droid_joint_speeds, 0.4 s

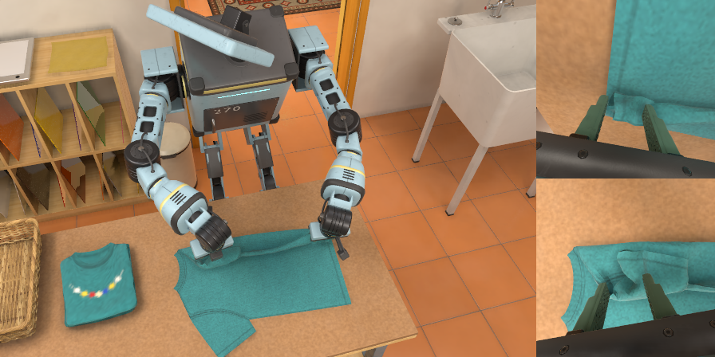R joints 118 21 -95 55 -78 104 -155, 583 -207 865, -38 -6 -92, -17 98 1, 45. L joints 117 6 -105 37 -70 99 -156, 601 142 833, -38 4 -92, -11 -99 0, 46. Torso joints 372. Base. Camera 1370 -240 2048, -64 17 -75, 26 97 0

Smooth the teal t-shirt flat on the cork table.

[0.13, 0.15, -0.05, 0.27, -0.08, -0.35, 0.12, 0.59, 0.18, 0.23, 0.02, 0.51, -0.12, -0.33, 0.25, 0.58, -0.003, 0.000, 0.000, 0.000]
